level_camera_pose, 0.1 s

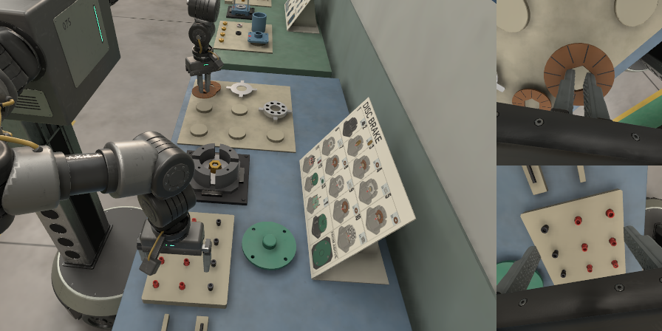R -106 653 367, 1 100 0, -100 1 4, 110. L -115 669 1064, 0 100 0, -88 0 -47, 13. Base. Camera 769, 4 70 71, 100 -6 0
R474663342501600500400501504110 L471667516500600500412500453013 B500500500

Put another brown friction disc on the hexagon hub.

R474663342500600500400500504110 L474664502500600500412500453016
